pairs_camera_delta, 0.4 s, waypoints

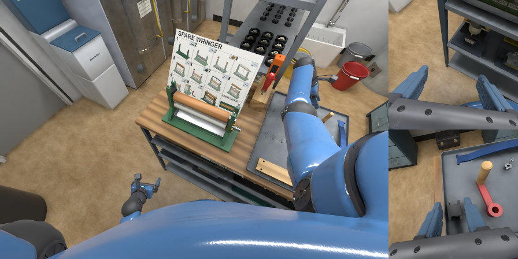R 611 -134 803, 61 63 48, -44 77 -46, 42. L -238 264 843, 2 -20 98, 99 14 1, 94. Base. Camera 1528, 0 -51 -86

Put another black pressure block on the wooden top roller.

R: position x=+1 y=+4 z=+6 rotation rx=+0.1 ry=+0.0 rz=-0.1 | L: position x=+0 y=+0 z=+0 | base forward=+0 left=+0 turn_left=+0.0
